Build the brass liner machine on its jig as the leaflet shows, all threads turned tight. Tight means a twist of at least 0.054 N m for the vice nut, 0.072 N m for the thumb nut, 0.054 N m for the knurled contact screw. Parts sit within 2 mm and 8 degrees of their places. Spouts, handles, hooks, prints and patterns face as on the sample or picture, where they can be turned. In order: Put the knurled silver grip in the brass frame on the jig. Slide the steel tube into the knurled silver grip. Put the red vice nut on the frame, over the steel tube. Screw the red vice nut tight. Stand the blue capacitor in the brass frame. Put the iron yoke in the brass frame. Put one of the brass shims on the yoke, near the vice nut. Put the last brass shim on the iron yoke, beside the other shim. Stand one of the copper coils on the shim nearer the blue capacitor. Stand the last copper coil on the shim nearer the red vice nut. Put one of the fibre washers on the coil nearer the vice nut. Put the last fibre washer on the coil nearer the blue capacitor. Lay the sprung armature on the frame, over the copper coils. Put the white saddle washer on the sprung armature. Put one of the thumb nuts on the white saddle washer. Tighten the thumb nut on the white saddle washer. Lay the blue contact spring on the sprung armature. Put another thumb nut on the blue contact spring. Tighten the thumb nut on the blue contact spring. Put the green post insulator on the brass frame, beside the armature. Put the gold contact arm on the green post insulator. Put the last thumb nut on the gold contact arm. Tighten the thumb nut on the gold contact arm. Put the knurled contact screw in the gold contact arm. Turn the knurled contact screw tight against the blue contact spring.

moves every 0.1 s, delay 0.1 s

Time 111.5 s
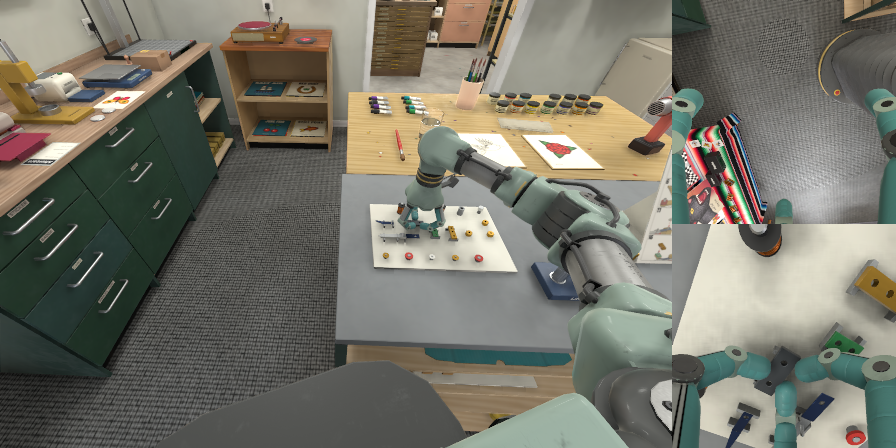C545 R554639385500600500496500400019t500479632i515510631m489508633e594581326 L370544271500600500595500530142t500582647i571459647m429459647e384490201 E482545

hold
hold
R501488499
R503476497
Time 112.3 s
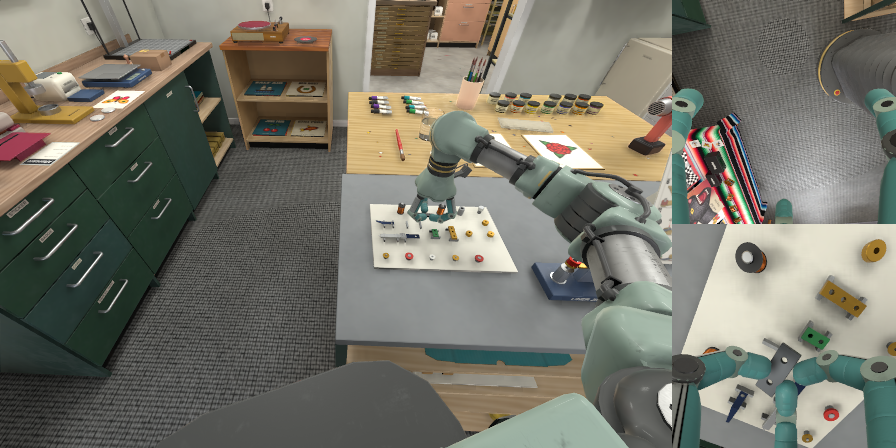C545 R562626380501600503496503400016t500480633i513509630m492507630e604573321 L370544270500600500595500530142t500582647i571459647m429459647e384490201 E482545

R552472465506500499500
R553474465505500499500
R553475465505500499500
R553474465505500499500
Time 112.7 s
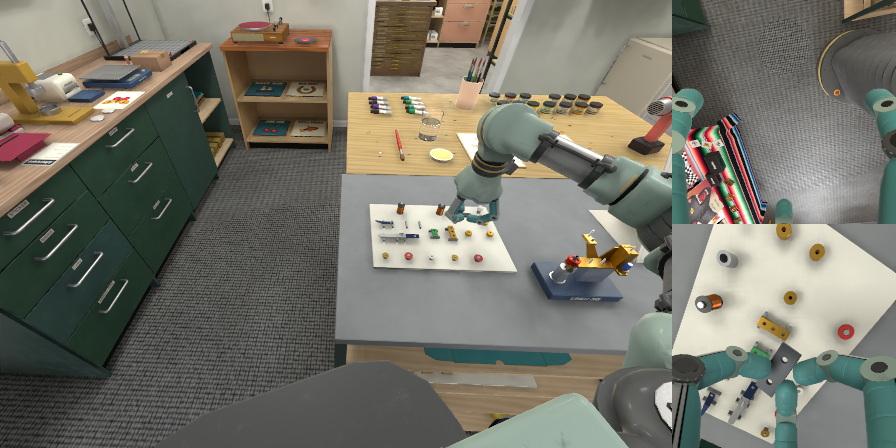C545 R577618370502600510496510401016t500480633i513509630m492507630e617568311 L370544271500600500595500530142t500582647i571459647m429459647e384490201 E482545

R553476465506500499500
R554477465506499498500
R554481464506499498500
R555484463506499498500
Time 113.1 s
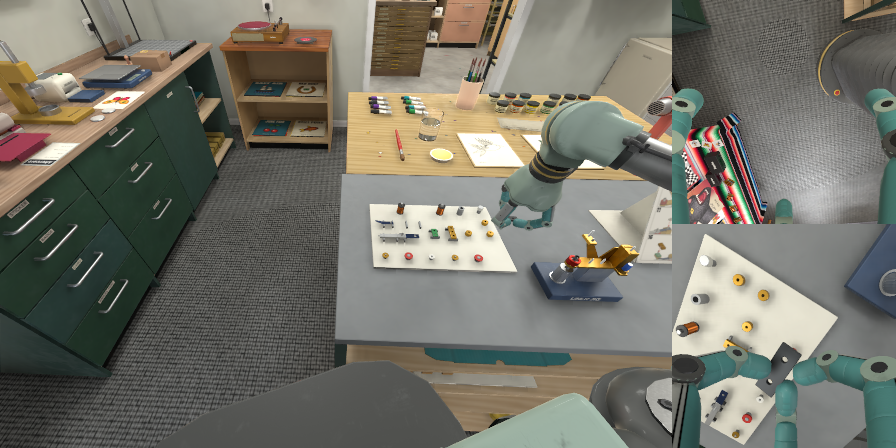C545 R596611359504599517497517402015t500479633i513509630m492507630e631559292 L370544271500600500595500530142t500582647i571459647m429459647e384490202 E482545

R556486463505500499500
R556488463505500499500e515469437
R556488463505500499500
R556490463506500499500
